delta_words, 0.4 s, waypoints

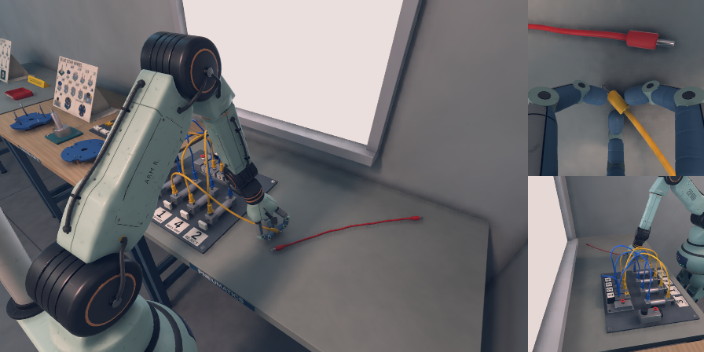R 31 683 611, 40 92 -2, -92 40 3, 22, tips 0 -19 133, 16 10 133, -17 9 133. Base. Camera 693, 0 60 80, 100 1 0

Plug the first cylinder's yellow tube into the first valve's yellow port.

R left 1 down 2 tipaway 0 close 22t500505500i494496500m506497500 B500500500
